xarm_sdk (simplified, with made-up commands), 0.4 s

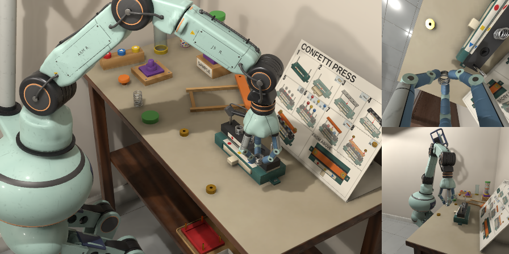R 362 -433 916, 0 0 -100, 100 -1 0, 19, tips 0 -20 146, 13 7 146, -16 9 146. Camera -411 -1371 1895, 42 69 -59, 86 -52 0
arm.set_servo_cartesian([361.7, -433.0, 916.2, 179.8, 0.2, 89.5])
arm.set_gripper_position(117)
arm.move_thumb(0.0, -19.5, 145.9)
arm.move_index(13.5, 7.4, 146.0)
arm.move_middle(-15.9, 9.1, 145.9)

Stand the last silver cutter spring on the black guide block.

arm.set_servo_cartesian([423.4, -351.0, 908.1, 180.5, -0.2, 90.3])
arm.set_gripper_position(28)
arm.move_thumb(0.0, -11.8, 142.3)
arm.move_index(3.2, 1.9, 140.7)
arm.move_middle(-5.8, 3.4, 140.7)
